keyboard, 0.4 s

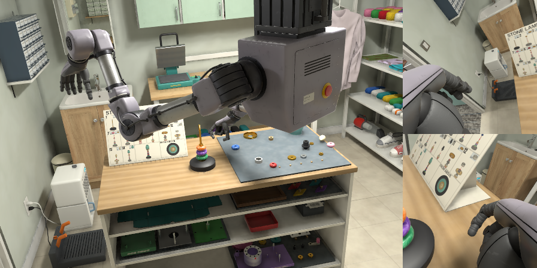R 31 804 1717, -23 93 -30, -72 5 70, 34, tips 15 13 111, 24 80 113, 5 43 74, -11 40 66, -27 37 60. L -455 366 1257, 0 100 0, 64 0 -77, 96, tips 15 12 123, 26 -105 124, 5 -106 125, -16 -106 122, -40 -102 103. Base. Camera 901, -3 41 91, 100 8 0

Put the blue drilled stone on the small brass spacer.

R> d77 f27 w50 e21 x1
